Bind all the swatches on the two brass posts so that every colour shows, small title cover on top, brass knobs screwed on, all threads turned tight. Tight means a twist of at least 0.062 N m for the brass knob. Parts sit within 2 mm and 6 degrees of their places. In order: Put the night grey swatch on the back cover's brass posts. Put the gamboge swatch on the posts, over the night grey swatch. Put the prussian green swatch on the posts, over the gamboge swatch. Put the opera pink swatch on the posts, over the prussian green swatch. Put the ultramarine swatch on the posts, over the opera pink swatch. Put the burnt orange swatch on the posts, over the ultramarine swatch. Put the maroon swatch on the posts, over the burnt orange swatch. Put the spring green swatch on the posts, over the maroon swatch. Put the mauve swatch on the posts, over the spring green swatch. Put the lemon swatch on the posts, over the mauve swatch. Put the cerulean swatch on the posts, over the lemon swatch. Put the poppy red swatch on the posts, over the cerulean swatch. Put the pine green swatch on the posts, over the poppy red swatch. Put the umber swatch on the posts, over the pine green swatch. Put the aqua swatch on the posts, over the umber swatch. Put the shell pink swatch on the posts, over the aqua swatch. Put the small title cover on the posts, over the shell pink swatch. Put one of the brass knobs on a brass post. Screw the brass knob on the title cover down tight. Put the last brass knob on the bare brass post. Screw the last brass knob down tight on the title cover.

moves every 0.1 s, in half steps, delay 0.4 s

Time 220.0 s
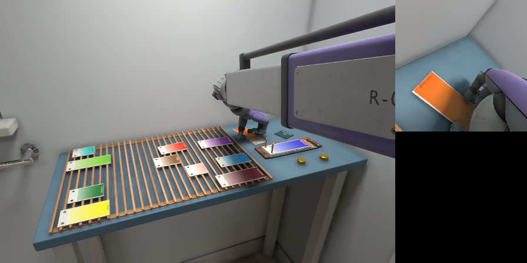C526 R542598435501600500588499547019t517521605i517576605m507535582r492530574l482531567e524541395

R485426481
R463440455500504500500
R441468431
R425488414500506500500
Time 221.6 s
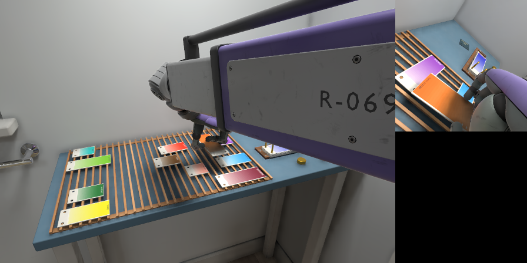C526 R503584391500600501593499538018t517522605i516576605m507535582r492531574l482531567e489528354

R469556464498502500500
R490558486
R498542498
R502522500
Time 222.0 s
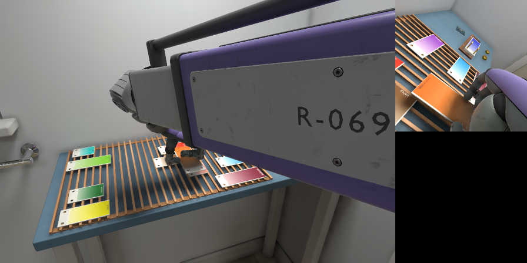C526 R488585374500600501594500534018t517522605i516576605m507535582r492531574l482531567e478530341

hold
hold
hold
Rt500501500i500499500
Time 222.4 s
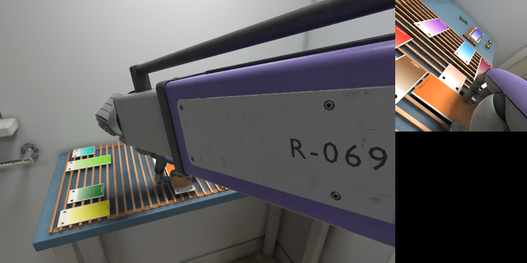C526 R486594371501600500594499534018t517522605i516576605m507535582r492531574l482531567e476537340

Rt501500500i500501500r500500501
Rt500499500r500499500
Ri500501500r500500499
Rt499496501i500502500m500501502r500500501l500500501
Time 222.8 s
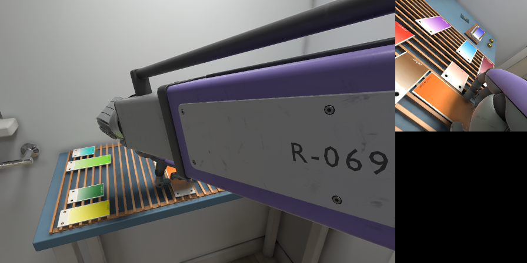C526 R485595372500600500594500534018t517522605i516576605m507535582r492531574l482531567e476538340

Rm500501503r500501502l500501502
Rm500501503
Rm499501503r499501502l500501502
R502496498500494500500l500501502
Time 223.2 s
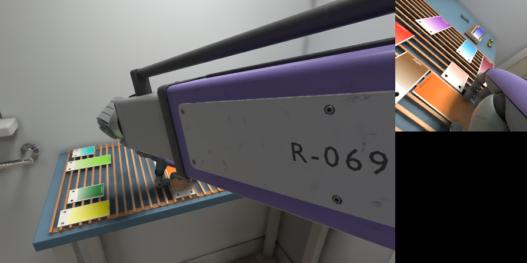C526 R485595372500600500594500534021t517520606i516577605m507535583r492530575l482531567e476538341

R502488500500480500500
R502484500500458500500
R502486500500436502500
R502490498500422502500
R504492501502416500500
